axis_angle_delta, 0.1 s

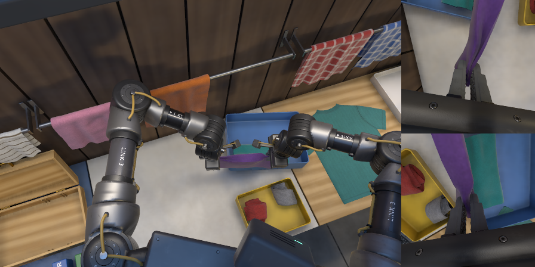R 511 -104 237, 15 11 -98, 96 23 17, 8. L 464 97 236, 20 -8 -98, -96 -23 -17, 9. Camera 82 77 1284, 41 8 -91, 20 -98 0

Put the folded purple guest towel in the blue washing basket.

right position: 1.1 -0.4 0.3; rotation: -0.54 -0.82 -0.21 0.4; gripper: 0.5
left position: 1.1 -0.4 0.4; rotation: 0.25 -0.89 -0.38 0.3; gripper: 0.4
